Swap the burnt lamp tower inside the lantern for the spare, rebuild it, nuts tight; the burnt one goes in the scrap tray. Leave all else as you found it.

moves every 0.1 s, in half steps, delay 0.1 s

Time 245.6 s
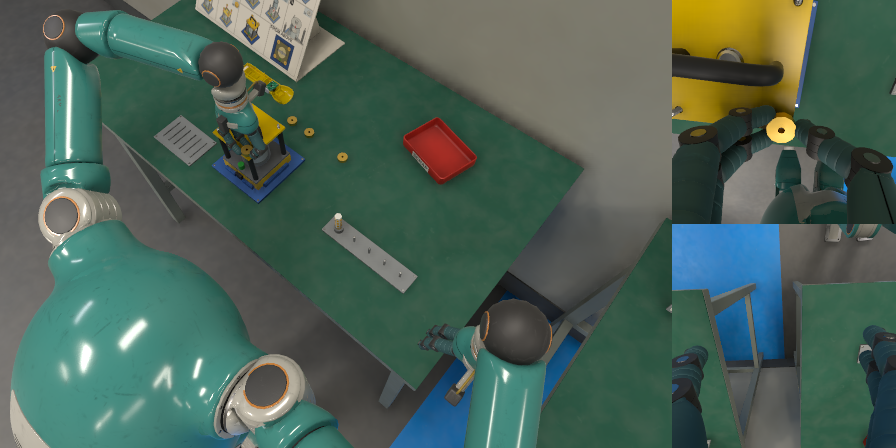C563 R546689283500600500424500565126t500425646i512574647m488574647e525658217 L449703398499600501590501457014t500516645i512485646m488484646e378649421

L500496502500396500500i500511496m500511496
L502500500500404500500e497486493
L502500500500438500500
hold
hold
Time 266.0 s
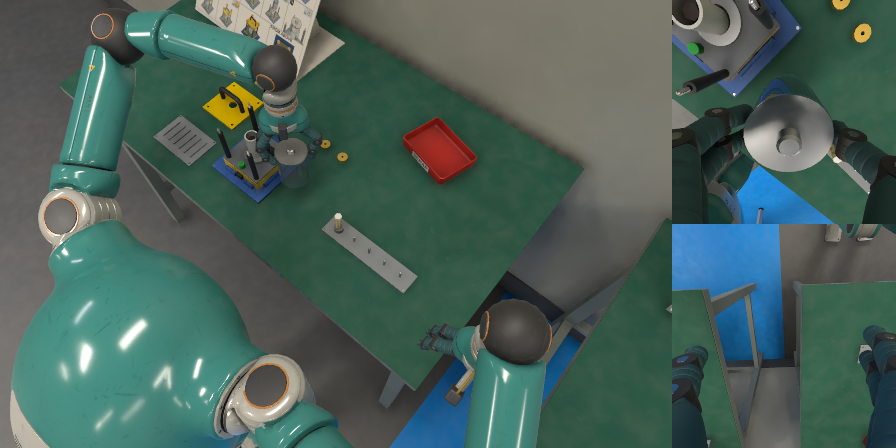C563 R546689283500600500424500565126t500425646i512574647m488574647e525659217 L472706393498600501600501504060t500544645i512467647m488467646e403648418

L512574490e517526507
L505560495e511524508
L500542498
L500522500
hold
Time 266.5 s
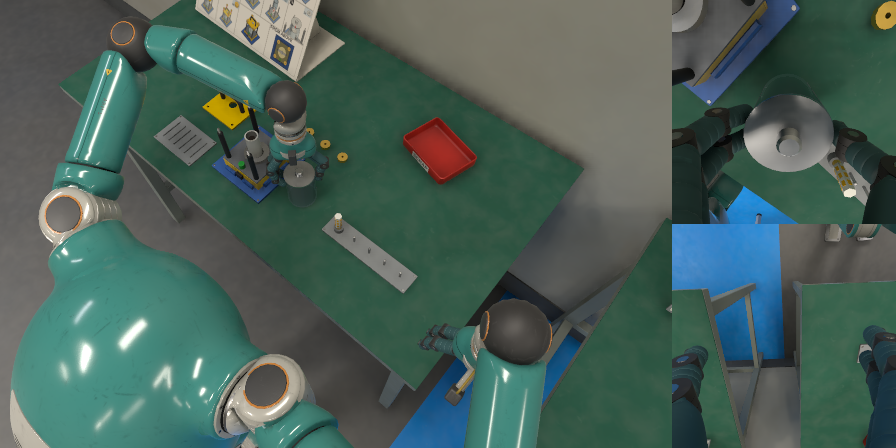C563 R546689283500600500424500565126t500425646i512574647m488574647e525658217 L474720391499600501600501504060t500544645i512467647m488467646e406653420

hold
hold
L500504500
L500508500
L500510500
L500508500
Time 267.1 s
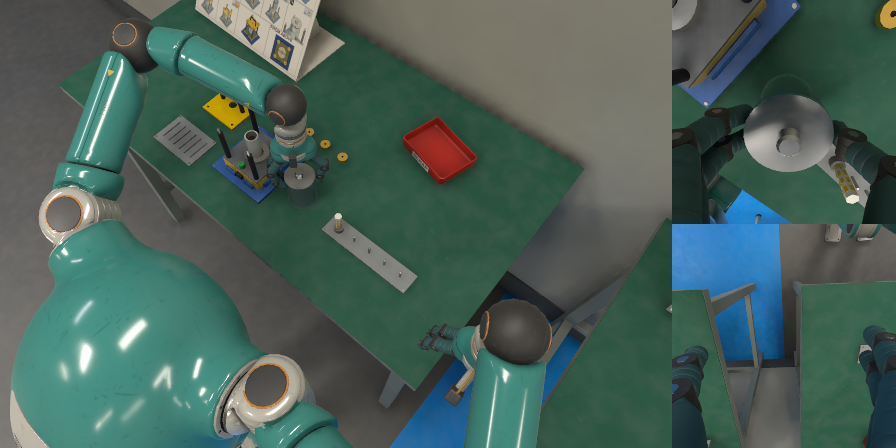C563 R546689283500600500424500565126t500425646i512574647m488574647e525658217 L474721391499600501600501504060t500544645i512467647m488467646e406654420

L500498500
hold
hold
L500500500
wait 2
Lt500486499i500512498m500511498
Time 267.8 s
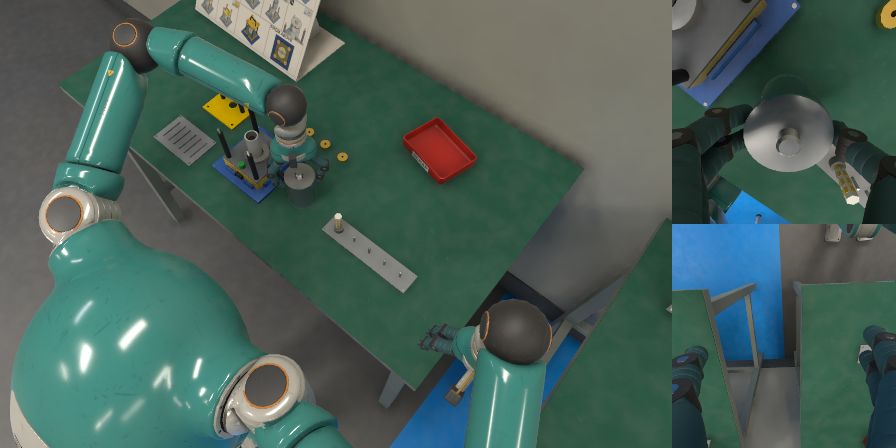C563 R546689283500600500424500565126t500425646i512574647m488574647e525658217 L474721391499600501600501504060t500544645i512467647m488467646e406654420

L500500500500498500500t500495500i500504500m500504500
L500498500t500501500i500499500m500499500
L500498500500500500500t500502500i500498500m500498500
L500492500t500503500i500497500m500497500
L500480500t500504500i500496500m500496500
L500464500t500507500i500488500m500488500
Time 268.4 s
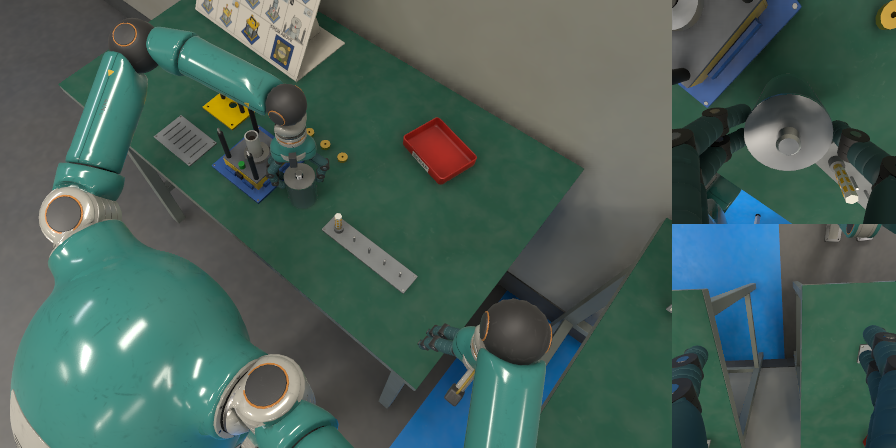C563 R546689283500600500424500565126t500425646i512574647m488574647e525658217 L474720391499600501600501504066t500547645i512464647m488464647e406653420

L500450500t500503500
L495432503t500499500m500492500
L491418509
L482424515t500497500
L474440523500504500500e466476497
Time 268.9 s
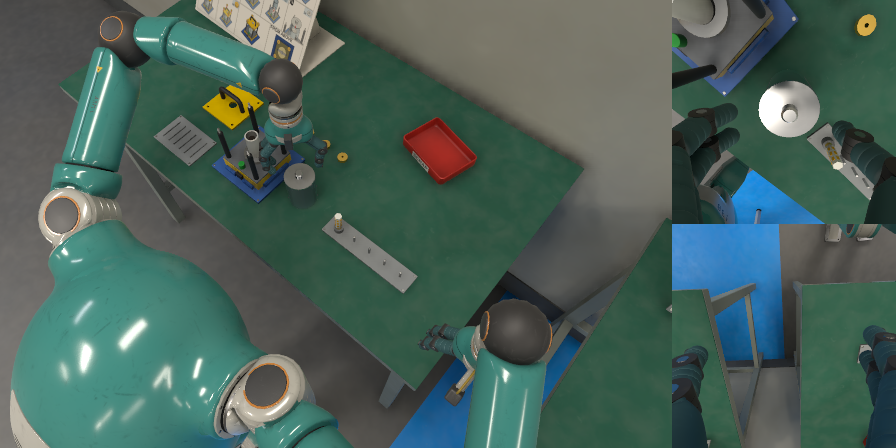C563 R546689283500600500424500565126t500425646i512574647m488574647e525658217 L472702393499600501600501505079t500549645i512453647m488453647e402647418

L472462524500516500500
L474482523500528500500
L474498524500534500500
L474504526500536500500
L470510528500538500500
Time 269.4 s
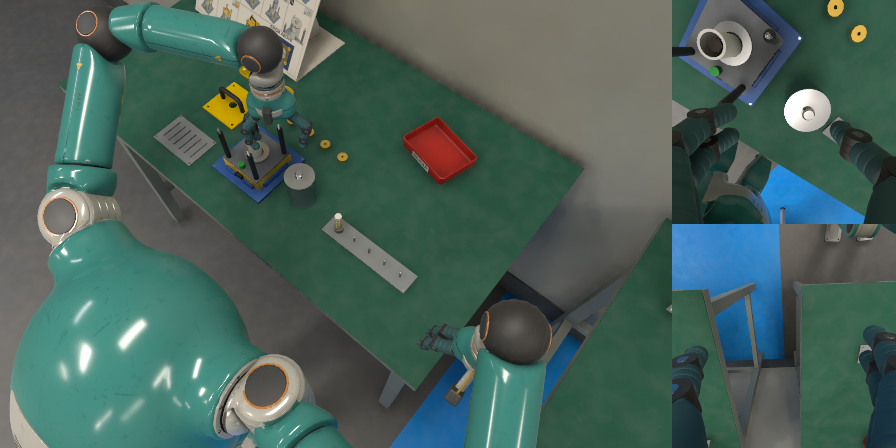C563 R546690283500600500424500565126t500425646i512574647m488574647e525658216 L465696399499600501599501483078t500548645i512453647m488453647e393647420

L465516531500538500500
L463522533500536500500
L461528535502536500500
L458532538502538500500e452518507
L460532539500536500500
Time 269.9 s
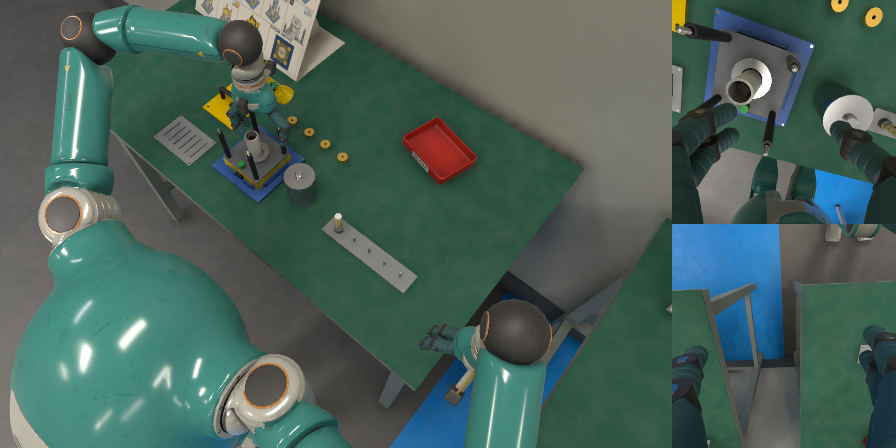C563 R546690283500600500424500565126t500425646i512574647m488574647e525658216 L454702409499600502584501446078t500548645i512453647m488453647e381653423

L465528531500530500500
L474520523500524500500
L486510514
hold
L500500500500500500500
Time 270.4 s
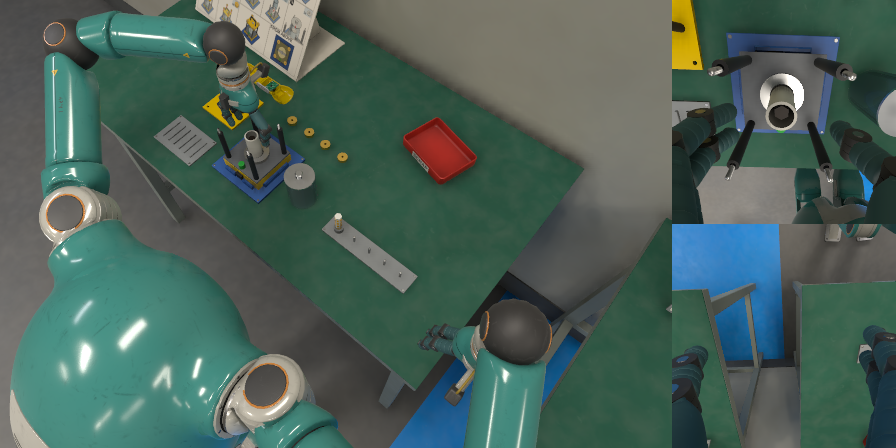C563 R546689283500600500424500565126t500425646i512574647m488574647e525658216 L448707415499600501574501432078t500548645i512453647m488453647e374656423

hold
L500502500t500496500i500504500m500504500
L500516500t500488500i500511500m500511500
L502530500i500511500m500511500
L502534500t500490500i500512500m500512500
L500532498t500489500i500512500m500512500
